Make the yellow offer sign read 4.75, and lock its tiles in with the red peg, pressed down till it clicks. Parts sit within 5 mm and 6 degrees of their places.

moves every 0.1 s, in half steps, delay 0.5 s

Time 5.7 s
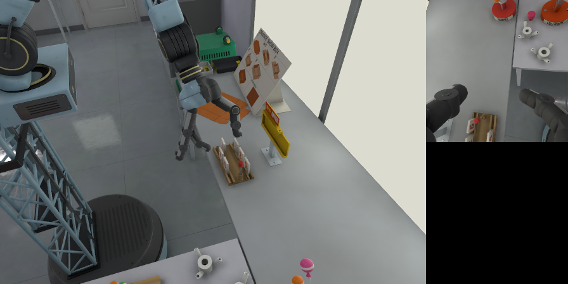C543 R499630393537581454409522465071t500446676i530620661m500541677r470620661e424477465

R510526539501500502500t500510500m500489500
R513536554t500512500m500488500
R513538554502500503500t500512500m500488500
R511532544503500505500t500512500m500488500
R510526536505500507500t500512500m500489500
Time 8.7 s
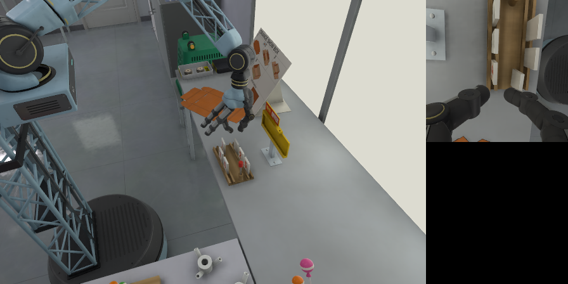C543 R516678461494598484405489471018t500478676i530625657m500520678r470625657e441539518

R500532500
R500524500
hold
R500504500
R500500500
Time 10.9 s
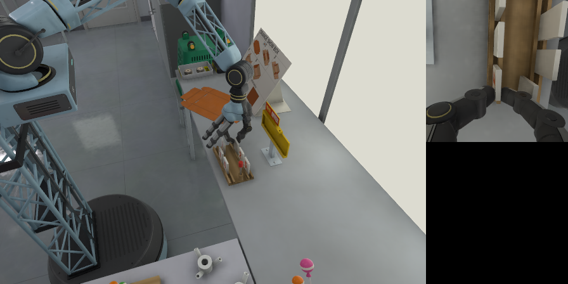C543 R515693461495599484405491470002t500487676i530619662m500512678r470619662e445547517

R497432507502518492500i500492505r500492505
R502434506503534483500
R507438507504546478500
R512446499507556475500
R514454488510560476500
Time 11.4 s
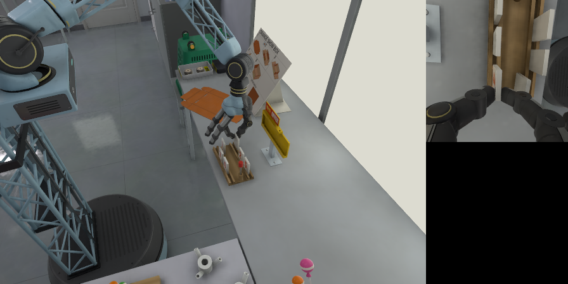C543 R515684461496599484405491471001t500487675i530607670m500512678r470607670e442541518

R520462479513562477500
R521468474514562478500
R521472471515562480500
R523474470518562483500
R523476470519562485500
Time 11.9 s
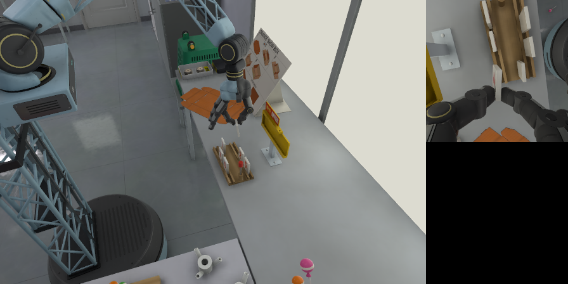C543 R516668462506599488400506502001t500487675i530600675m500512678r470600675e435529520

R523478470520562486500
R525478469520562491500
R523480467522564492500
R527480465523562494500
R525482466524562496500
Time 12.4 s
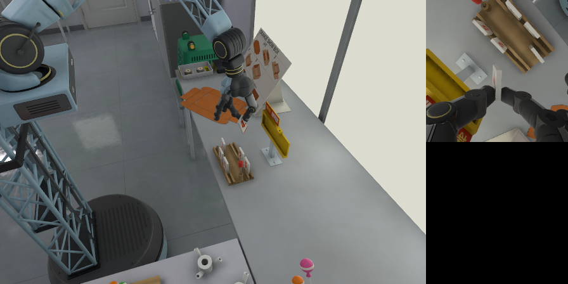C543 R522659456519598494419519556001t500487675i530600675m500512678r470600675e434523516

R528482466523562499500
R528484466523562501500
R529484468524562503500
R528486466523564506500
R531488464523564509500
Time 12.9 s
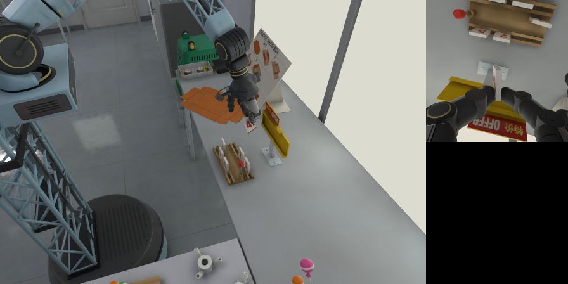C543 R528654448526597499464510593001t500487675i530600675m500512678r470600675e438521510

R531490464522562511500
R532490466521562512500
R531490467520562515500
R533492467519562516500
R535496466518562519500
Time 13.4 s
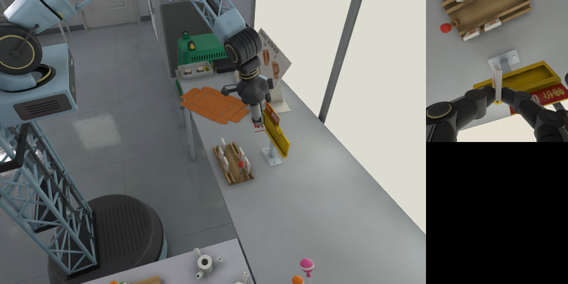C543 R536650440525597505519490598001t500487675i530600675m500512678r470600675e445522502

R541498464516560520500
R546500464514556520500
R550504463510546518500
R549510466507534514500
R541512474506520508500
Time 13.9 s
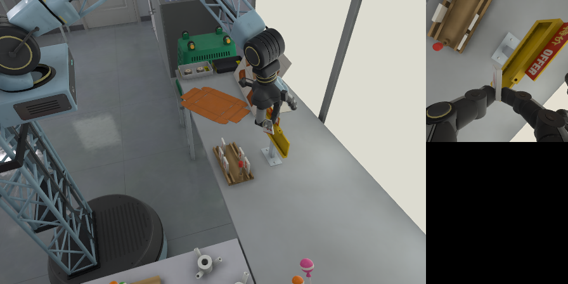C543 R544648431518598511568480570001t500487675i530600675m500512678r470600675e454529493

R530510484502510503500
R514506493
hold
R500500500
hold
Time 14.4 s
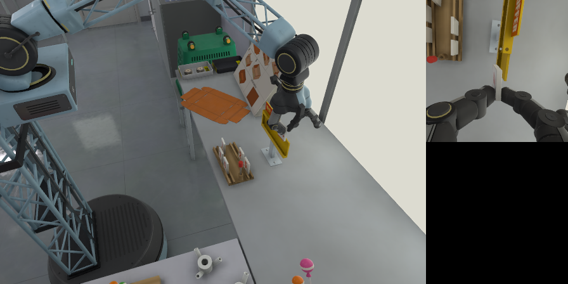C543 R554648423507599515593488534001t500487675i530600675m500512678r470600675e465541480

R500500500
R498504497501502497500
R495512493
R495528496
R498546501
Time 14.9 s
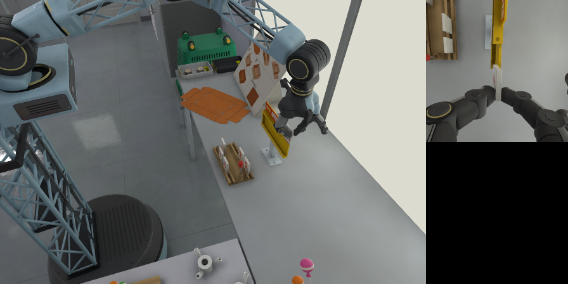C543 R559650420506599516596490527001t500487675i530600675m500512678r470600675e468544476

R502558503
R502558503499500498500
R502546503
R500534507
R502522506
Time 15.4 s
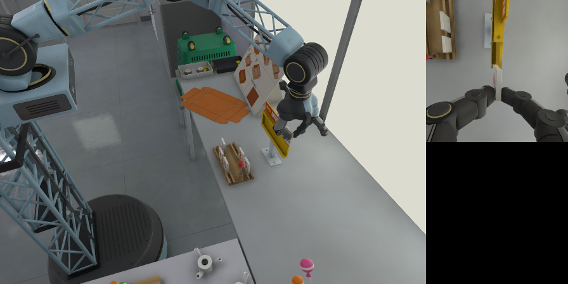C543 R559652420507598516596489526001t500487675i530600675m500512678r470600675e468545476

R501516504
R501512502
R501510502
R500506500
hold
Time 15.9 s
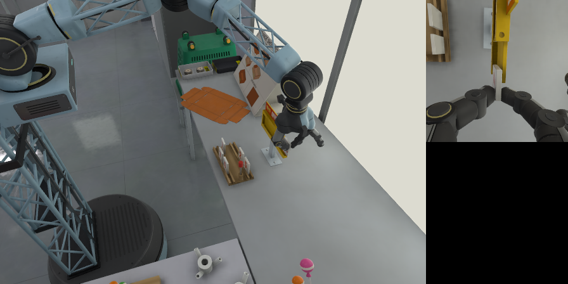C543 R559665421507598516596489526001t500487675i530600675m500512678r470600675e470552476

hold
hold
Rt500510496m500485493
Rt500503499m500495498
Rt500499500m500501500
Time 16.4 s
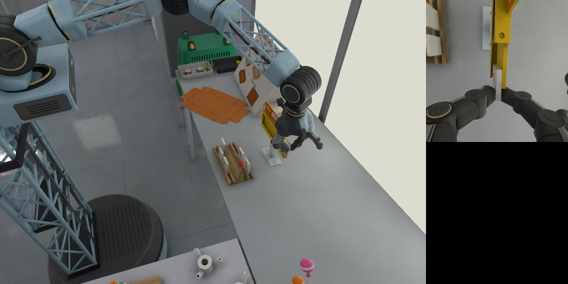C543 R559668422508598516596488526001t500487675i530600675m500512678r470600675e470554476

hold
Rt500499500
Rt500499500m500500499
Rt500497500m500502500
Rt500493500i500508495m500507500r500508495
Rt500493500i500514491r500514491
Rt500495500i500515490m500504500r500515490
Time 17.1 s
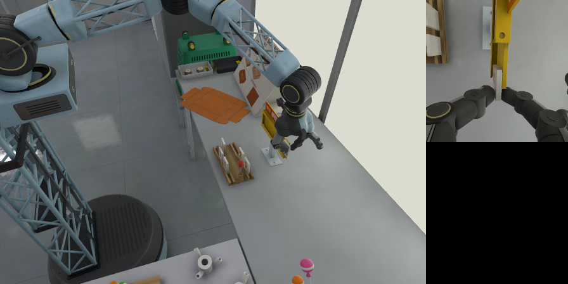C543 R559668421508598516596488526005t500485676i530600675m500514678r470600675e470554476

Rt500498500i500515489r500515489
Ri500512491r500512491
R500498500i500509493r500509493
R499486498
R501472497i500502498r500502498
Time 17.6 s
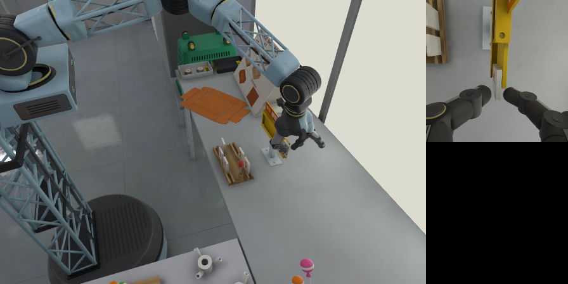C543 R559668421508598516596488526017t500479676i530609669m500520678r470609669e470554476

R499456496
R497450495500498500500
R489446498499490496500i500502498r500502498
R475448503497480492500i500503497r500503497
R460456508495466486500
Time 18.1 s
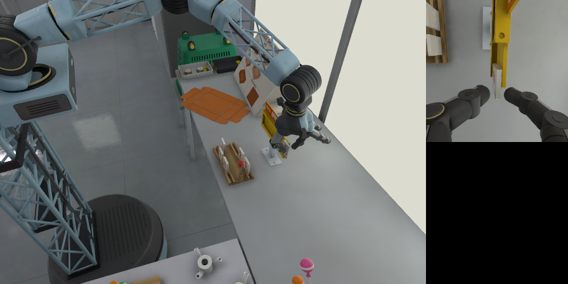C543 R559667421508598516596488526019t500478676i530624658m500520678r470624658e470553476

R450468515492452481500
R449484518489444481500
R453496520486440480500
R459506521483438482500e470468538
R460510520481438484500e473476538
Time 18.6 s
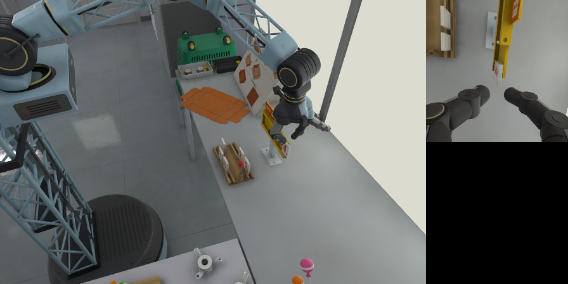C543 R556654421510598515592485536019t500478676i530622659m500520678r470622659e467544478

R464512522480438485500
R464514522477438487500
R464516522476438490500
R465518524474438491500
R467520523474438494500
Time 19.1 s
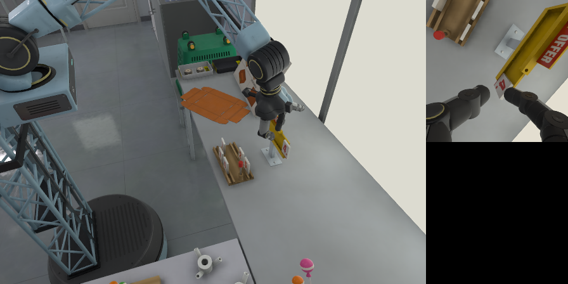C543 R545652425520597513564477574019t500478676i530622659m500520678r470622659e458530487

R467520523473440496500
R467518523471440500500
R467520523470440502500
R470520523469440504500
R470520523471440508500
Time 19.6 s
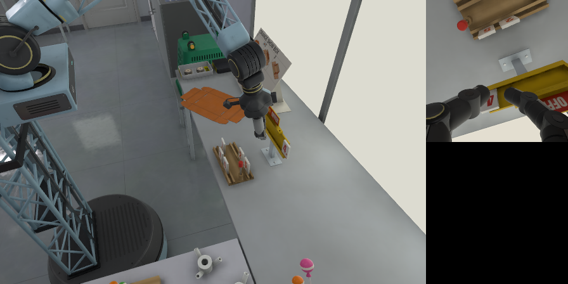C543 R535656431526596506507492599019t500478676i530622659m500520678r470622659e451526496

R470520523471442510500
R470520523470442513500
R473520524470444516500e471534554
R473520524472444519500e471538554
R473520524471444522500e470540555
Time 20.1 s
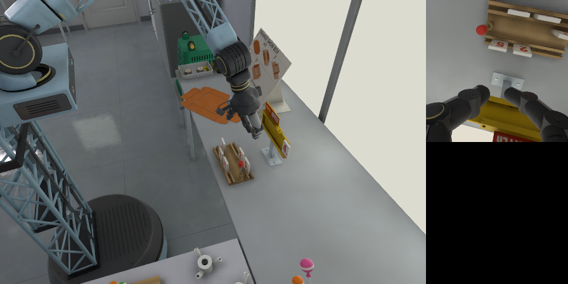C543 R527661436525597494455517588019t500478676i530622659m500520678r470622659e445526506

R473518524471446525500e470542552
R473520524473446528500
R471522525474448530500
R469522526474450533500
R465524531477454533500
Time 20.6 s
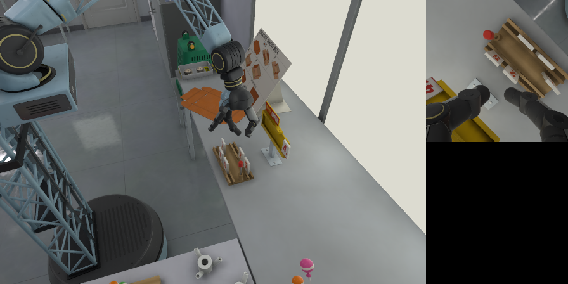C543 R520666442518596481416525548019t500478676i530622659m500520678r470622659e438532518

R463526530482462530500
R463526528487472523500
R468520524493484515500
R476516519496492508500
R487508509
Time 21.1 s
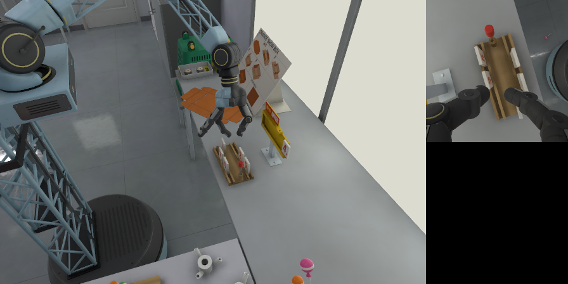C543 R512671448507593464400507499019t500478676i530622659m500520678r470622659e430542530

hold
hold
R500500500
R500502500
R500510500
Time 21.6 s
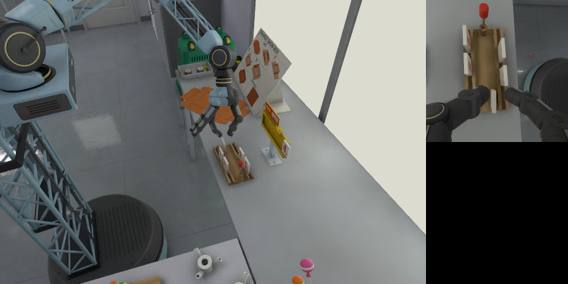C543 R504677454500590456402491481019t500478676i530622659m500520678r470622659e424550538

R500520500
R498532501
R499542503
R500546500502500499500
R500544500
R499538498
